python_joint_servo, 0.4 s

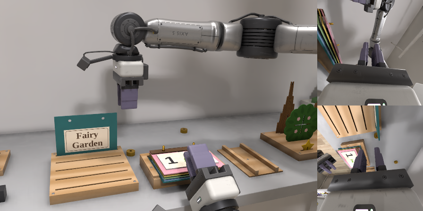R joints 86 19 -84 69 -95 93 -4, 637 -96 156, -1 0 -100, 81 -59 -1, 24. L joints -2 5 -39 108 10 22 81, 417 -42 105, 66 -48 57, -46 34 82, 13. Torso joints 360. Base. Camera 212 406 343, 53 -80 -28, -83 -56 4
right.servo_j([1.503, 0.325, -1.472, 1.198, -1.651, 1.621, -0.068])
right.gripper.move(0.024)
left.servo_j([-0.036, 0.084, -0.673, 1.883, 0.171, 0.380, 1.422])
left.gripper.move(0.013)
torso.move(0.360)
base.move(0.000, 0.000, 0.000)

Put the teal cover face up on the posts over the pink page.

right.servo_j([1.532, 0.020, -1.481, 0.638, -1.665, 1.592, -0.322])
left.servo_j([-0.036, 0.086, -0.673, 1.883, 0.171, 0.379, 1.423])
